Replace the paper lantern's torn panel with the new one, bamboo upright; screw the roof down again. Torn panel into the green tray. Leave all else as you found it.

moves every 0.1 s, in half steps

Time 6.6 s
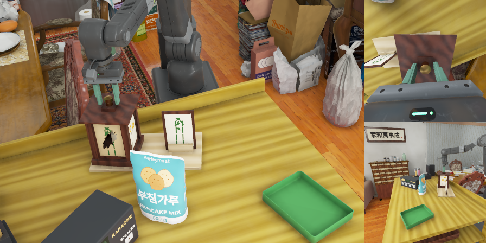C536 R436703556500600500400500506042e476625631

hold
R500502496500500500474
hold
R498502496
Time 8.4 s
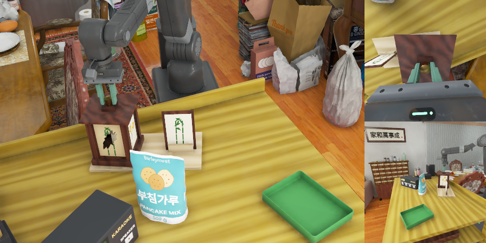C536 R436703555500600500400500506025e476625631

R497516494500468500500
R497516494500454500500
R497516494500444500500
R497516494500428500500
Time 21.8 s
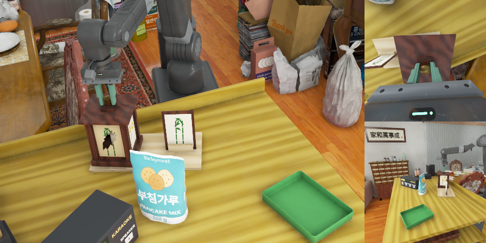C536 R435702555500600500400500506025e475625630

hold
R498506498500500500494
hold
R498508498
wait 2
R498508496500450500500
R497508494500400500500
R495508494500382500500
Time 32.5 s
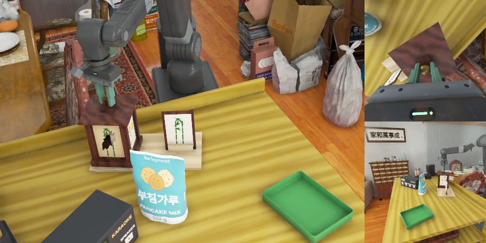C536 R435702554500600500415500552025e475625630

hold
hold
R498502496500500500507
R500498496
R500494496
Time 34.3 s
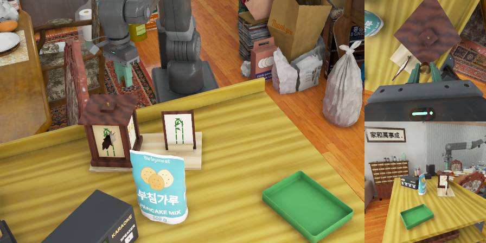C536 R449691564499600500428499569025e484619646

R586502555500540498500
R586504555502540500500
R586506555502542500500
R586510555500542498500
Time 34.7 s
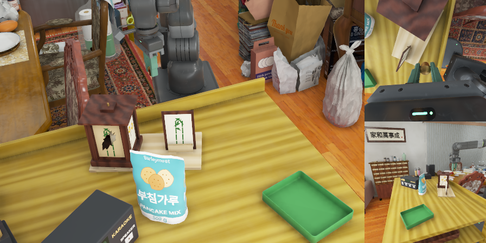C536 R471692578499600500456499590025e489616663

R580526554500546498500
R571548547502552498500
R554574533502552500500
R534594521500550500500
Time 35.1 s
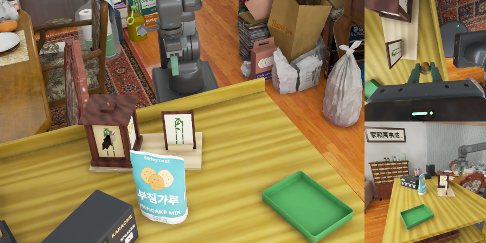C536 R487701589499600500491500600025e489616673

R515604508500546498500
R504606500500542498500
R500608496500542500500
R498608496500540500500
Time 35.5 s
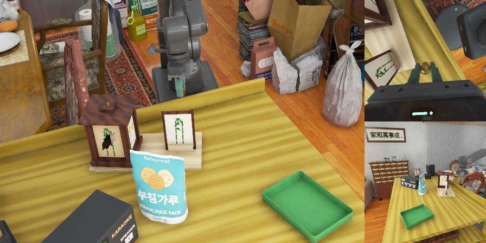C536 R489724591500600500524500597025e491616663

R498606498500538500500
R498600498500536500500
R498582498500530500500
R498560498500520500500
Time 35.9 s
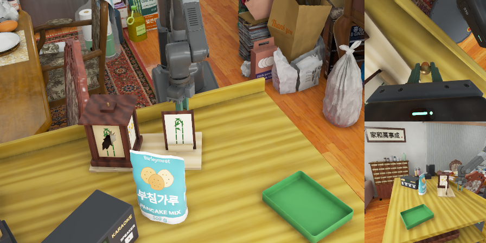C536 R489745591500600501549499587025e493619647

R498542498500510500500
R498532496500504500500
R498526498
R498522498
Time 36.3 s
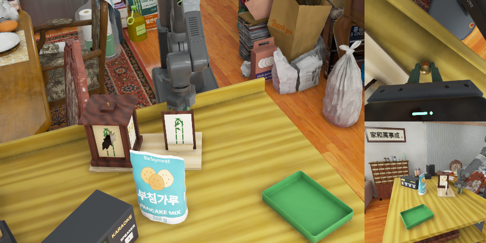C536 R489752591500600500554500584025e494621640

R498514498
hold
hold
R498510496500500500518
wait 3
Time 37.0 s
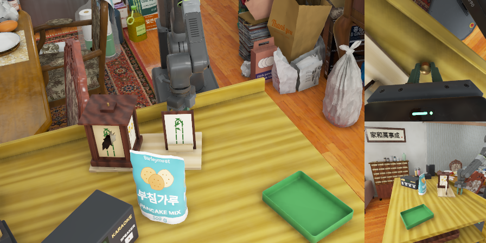C536 R489753591500600500554500584025e494621639

hold
hold
R498494498
R500482498500498500500
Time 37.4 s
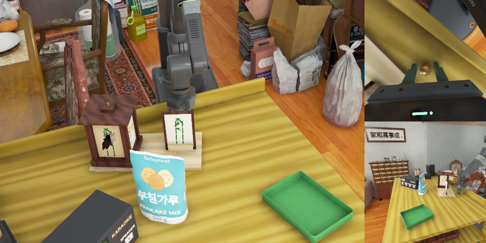C536 R489754591500600500554500584043e495621639

R500458496500496500506
R498432496500492500500
R498412498500490500506
R498400498500490500500
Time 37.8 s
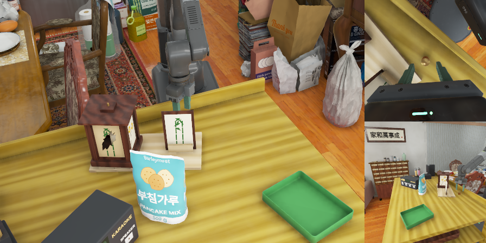C536 R489739591500600500549500587055e492617653

R498396496502490500506
R498394496502490500500
R500394496502490500506
R498394496500490500500
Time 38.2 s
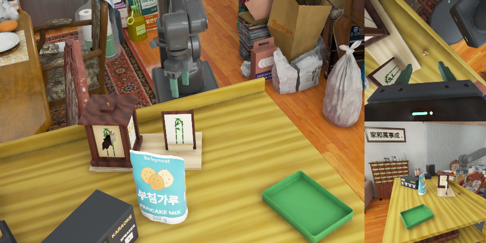C536 R489715591500600500542500591067e490616669

R489398489500488500505
R474402479502486500500
R454420465502486500500
R432442451502486500500
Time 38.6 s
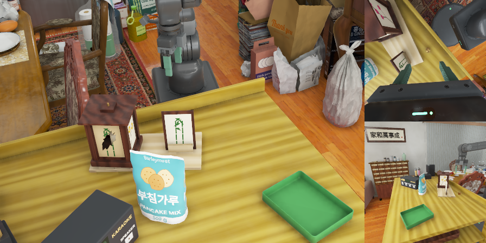C536 R484694587500600500533500594072e489616673

R417468440502488500500
R411488437500488500500
R409500435500490500503
R407504435500490500500
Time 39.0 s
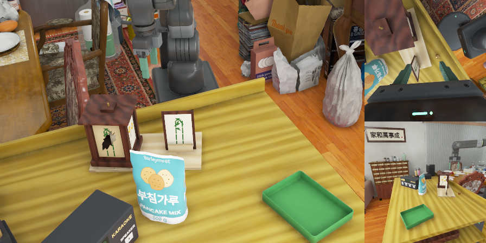C536 R468689576500600500525500597072e488616658

R407504433500490502500
R407504435500490502500
R409504439500490500500
R416504443498490500500
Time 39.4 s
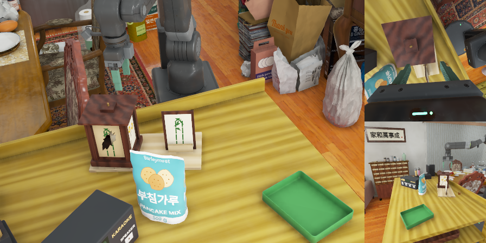C536 R446689561500600501517499599075e481621640

R431504453498492500500
R454504467500494502500
R474502479
hold
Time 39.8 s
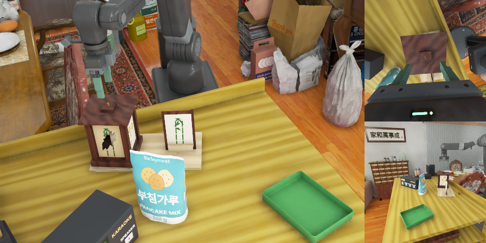C536 R435689554500600501513500599075e476624631

hold
hold
hold
R498516498500500500495
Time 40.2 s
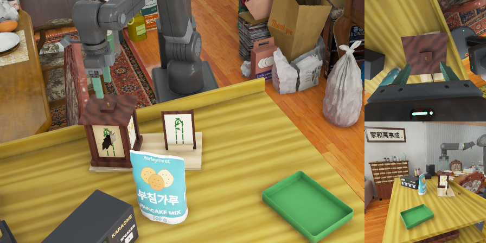C536 R435689554499600500513500599075e476625631

R498532498
R500550498
R500560498
R500556498
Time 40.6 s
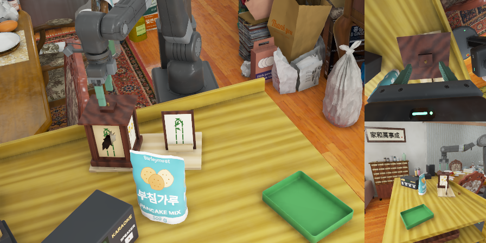C536 R435698554499600500513500599070e476625630

R498546498500500498495
R498536498
R498528496500500500495
R498516496
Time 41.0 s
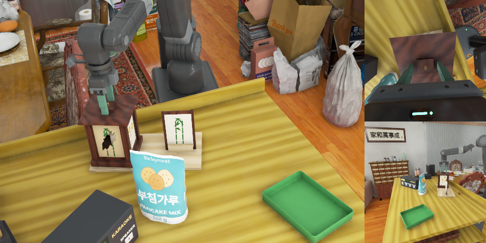C536 R435706554500600500513500599060e475626629

R498508496
hold
R498502498500500500495
hold
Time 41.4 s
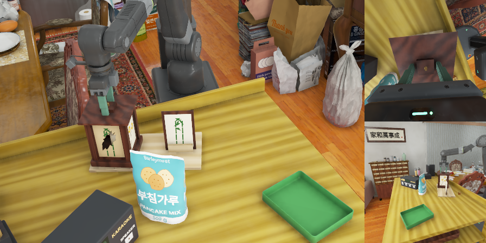C536 R435706554500600500513500599055e475626629

R498504496500500500495
R500504496
R500504496500500500495
hold
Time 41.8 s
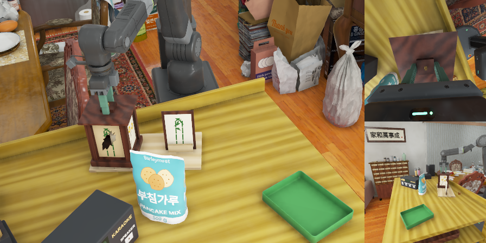C536 R435707554500600500513500599045e475625629

R498502498500500500495
R498502498
R498502496500500500495
hold
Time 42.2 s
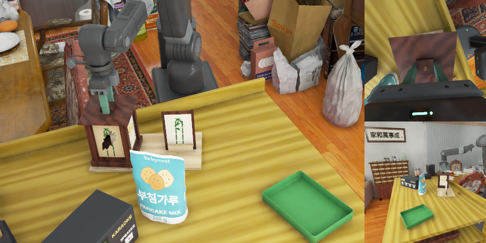C536 R435707554500600500513500599042e475625629

hold
hold
hold
hold
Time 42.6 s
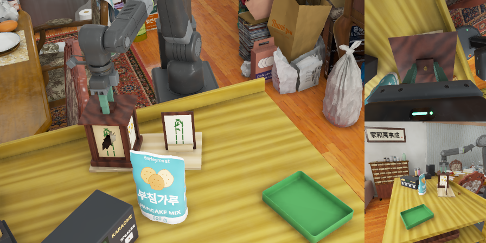C536 R435707554500600500513500599042e475625629

R498490496
R498476496
R498460496
R500450496
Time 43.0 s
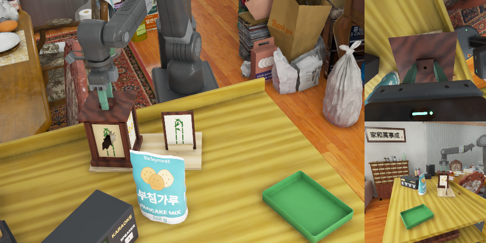C536 R435701554500600500513500599042e475625630

R516446500
R537452506
R568470513
R590492519
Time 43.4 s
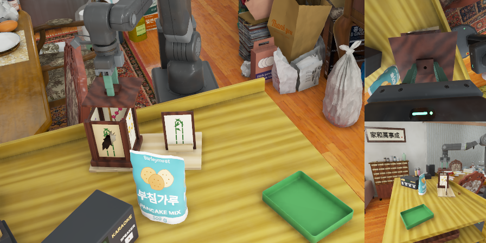C536 R444691556499600499513501599042e480622636

R603502521
R603504521502500498500
R601502522
R601502520
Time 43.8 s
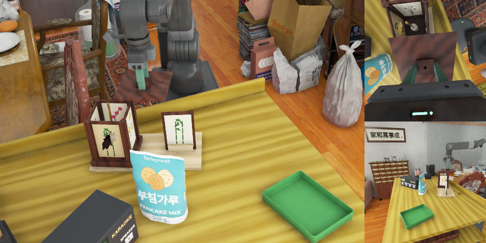C536 R463691561499600500513500599042e487619646

R603502519500502500500
R603502521
R603502521
R603502521
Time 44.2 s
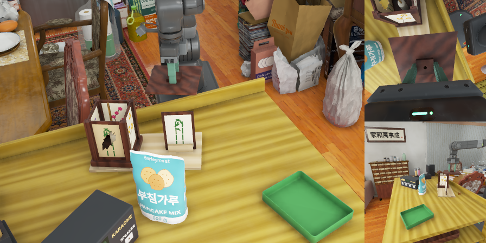C536 R489691567499600500514500599042e491617654

R603502519
R603502519
R603502519500502498500
R601506520
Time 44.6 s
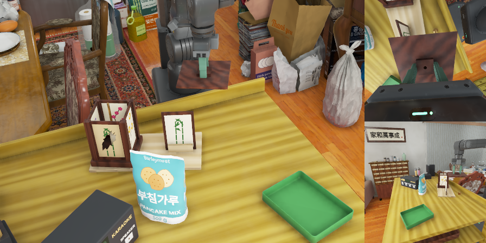C536 R512691572499600500514500599042e494617658

R599520520
R590538517502500498500
R570564513
R545588507
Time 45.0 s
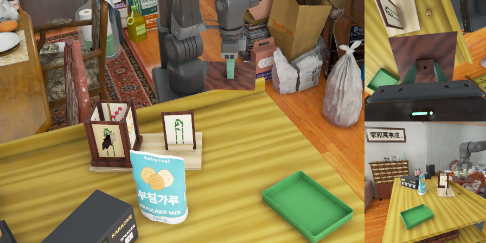C536 R531699577499600500515500599042e498617657

R520604502
R506608497
R500608496
R498608496
